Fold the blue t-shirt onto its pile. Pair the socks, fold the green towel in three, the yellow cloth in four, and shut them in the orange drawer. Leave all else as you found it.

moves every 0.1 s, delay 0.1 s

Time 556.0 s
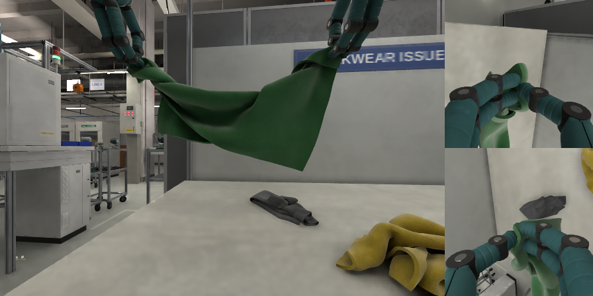C500 R552451328505577564495564423000t500491643i512507644m488509645e613434266 L450451335505576564506436576000t500507643i512493644m488493644e382432273 E505500

hold
hold
hold
hold
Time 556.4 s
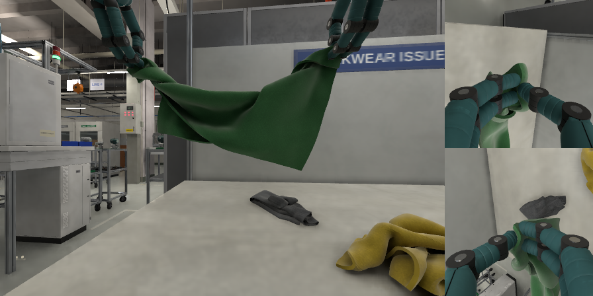C500 R552451328505577564495564423000t500491643i512507644m488509645e613434266 L450451335505576564506436576000t500507643i512493644m488493644e382432273 E505500

hold
hold
B500499500
B501497500
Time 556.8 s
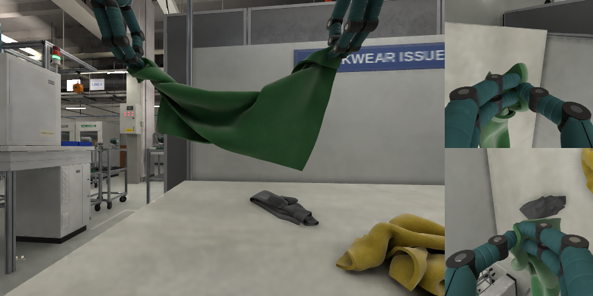C500 R552451328505577564495564423000t500491643i512507644m488509645e613434266 L450451335505576564506436576000t500507643i512493644m488493644e382432273 E505500

B501494500
B501492500
B501490500
B501488500
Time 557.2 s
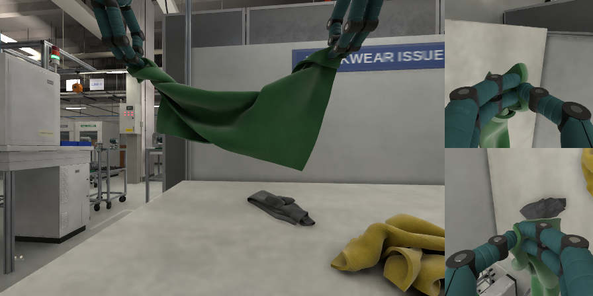C500 R552451328505577564495564423000t500491643i512507644m488509645e613434266 L450451335505576564506436576000t500507643i512493644m488493644e381432273 E505500

B501487500
B501485500
B501483500
B501481500
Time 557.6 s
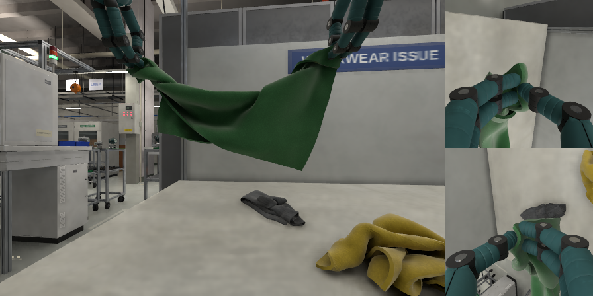C500 R552451328505577564495564423000t500491643i512507644m488509645e612434266 L450451335505576564506436576000t500507643i512493644m488493644e381432273 E505500

B502479500
B502477501
L501500501 B502475501
B502474500
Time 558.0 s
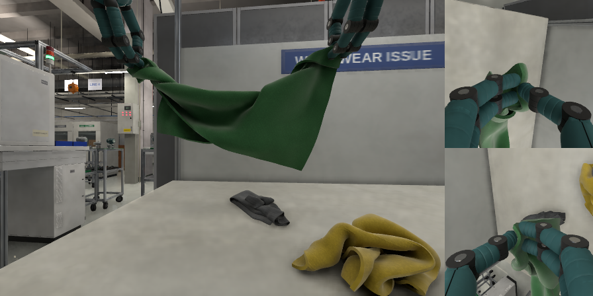C500 R552451328505577564495564423000t500491643i512507644m488509645e612434266 L450451335505576564506436576000t500507643i512493644m488493644e380432273 E505500

B502473500
B502471500
B502469500
B503468500
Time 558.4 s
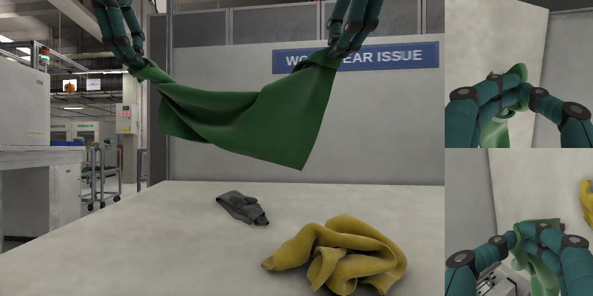C500 R552451328505577564495564423000t500492643i512507644m488509645e612434266 L450451336505576564506436576000t500507643i512493644m488493644e380432273 E505500

B503467501
B503466501
B503465500
B503464500
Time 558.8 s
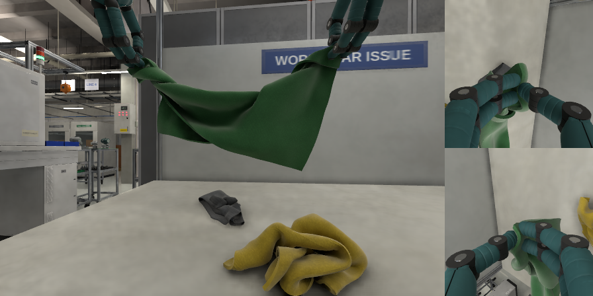C500 R552451328505577564495564423000t500492643i512507644m488509645e611434266 L450451336505576564506436576000t500507643i512493644m488493644e380432273 E505500

B503463500
B503462501
B503462501
B503462500
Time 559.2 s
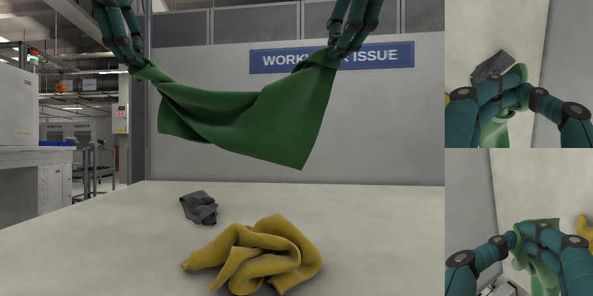C500 R552451328505577564495564423000t500492643i512507644m488509645e611434266 L450451336505576564506436576000t500507643i512494644m488493644e380432273 E505500

B503461500
B503460500
B503460500
B503460501
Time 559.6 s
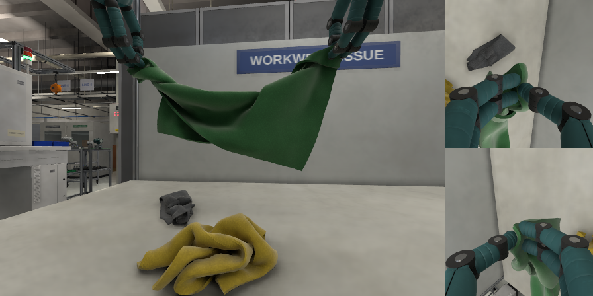C500 R552451328505577564495564423000t500492643i512507644m488509645e611434266 L450451336505576564506436576000t500507643i512494644m488493644e379432273 E505500

B503460501
B503460500
B503461500
B503461501
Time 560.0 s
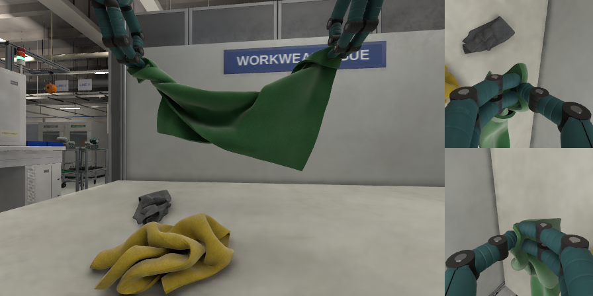C500 R552451328505577564495564423000t500492643i512507644m488509645e611434266 L450451336505576564506436576000t500507643i512494644m488493644e379432273 E505500

B503461501
B503461500
B503462500
B503463500
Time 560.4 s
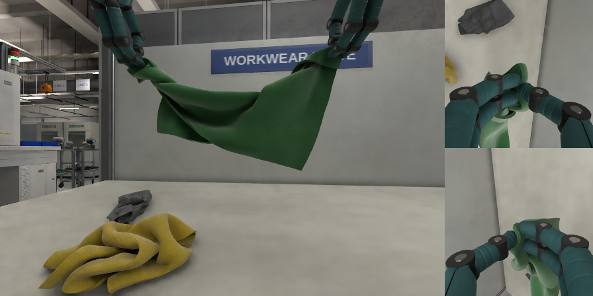C500 R552451328505577564495564423000t500492643i512507644m488509645e611434266 L450451336505576564506436576000t500507643i512494644m488493644e379432273 E505500

B503464500
B503465500
B503466501
B503467501
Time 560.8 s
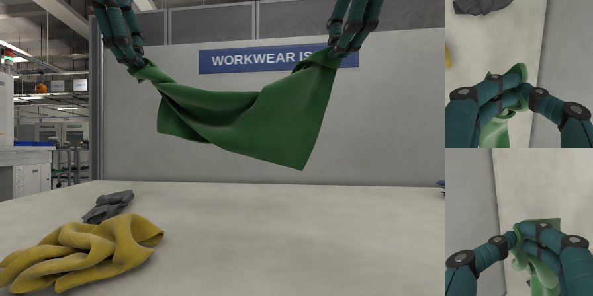C500 R552451328505577564495564423000t500492643i512507644m488509645e611434266 L450451336505576564506436576000t500507643i512494644m488493644e380432273 E505500

B502467500
B502469500
B502470500
B503472500
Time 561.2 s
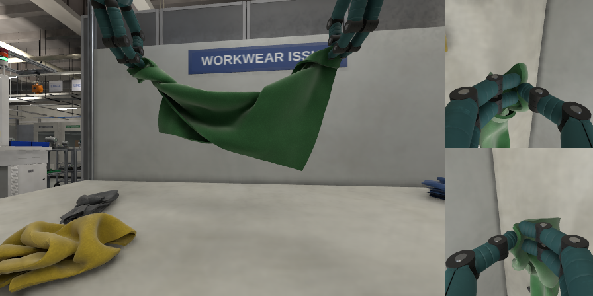C500 R552451328505577564495564423000t500492643i512507644m488509645e613434266 L450451336505576564506435576000t500507643i512494644m488493644e382432273 E505500

B503474500
B502475501
B501476501
B501478500
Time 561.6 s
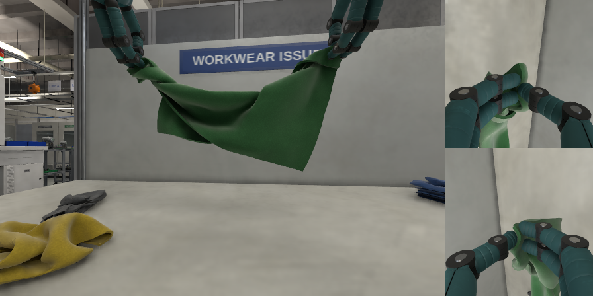C500 R552451328505577564495564423000t500492643i512507644m488509645e612434266 L450452336505576564506436576000t500507643i512494644m488493644e380432273 E505500

B502480500
B502482500
B501484500
B501486500
